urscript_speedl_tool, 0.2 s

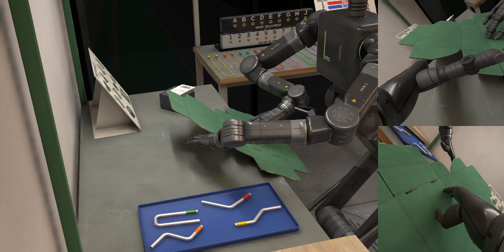R 232 798 1465, -40 91 -10, -76 -39 -53, 70, tips 20 39 116, 22 120 118, 3 129 119, -14 121 116, -36 121 88. L 33 749 1269, -13 97 21, 50 25 -83, 96, tips 122 -1 31, 26 -143 97, 4 -152 104, -17 -142 100, -36 -121 88. Base. Camera 1646, -3 44 90, 100 6 0

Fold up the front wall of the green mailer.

speedl(in_tool([-0.001, 0.004, 0.002, 0.47, 0.20, 0.01]), a=5) # right
rq_move(71) # right
set_thumb([0.000, 0.000, 0.000]) # right
set_index([0.000, 0.000, 0.000]) # right
set_middle([0.000, 0.000, 0.000]) # right
set_ring([0.000, 0.000, 0.000]) # right
set_little([0.000, 0.000, 0.000]) # right
speedl(in_tool([0.002, 0.000, -0.001, 0.00, 0.00, 0.00]), a=5) # left
rq_move(0) # left
set_thumb([0.000, 0.000, 0.000]) # left
set_index([0.002, -0.008, -0.009]) # left
set_middle([0.000, 0.000, 0.000]) # left
set_ring([0.000, 0.000, 0.000]) # left
set_little([0.000, 0.000, 0.000]) # left
set_base([-0.002, -0.001, 0.00])
